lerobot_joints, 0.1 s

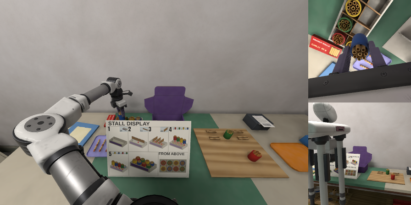R joints -62 107 98 80 72 86 -152, 785 226 1009, -1 0 -100, -70 -72 0, 38. Torso joints 674. Base. Camera 258 0 1481, 81 0 -58, 0 -100 0
{"j1.pos": -62.5, "j2.pos": 106.6, "j3.pos": 98.1, "j4.pos": 80.2, "j5.pos": 72.2, "j6.pos": 85.6, "j7.pos": -151.7, "grip.pos": 35, "t1.pos": 673.8, "forward.pos": 0.0, "left.pos": 0.0, "turn_left.pos": 0.0}

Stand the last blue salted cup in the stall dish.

{"j1.pos": -62.5, "j2.pos": 105.6, "j3.pos": 98.7, "j4.pos": 80.3, "j5.pos": 72.6, "j6.pos": 84.6, "j7.pos": -151.6, "grip.pos": 32, "t1.pos": 673.7, "forward.pos": 0.0, "left.pos": -0.1, "turn_left.pos": 0.0}
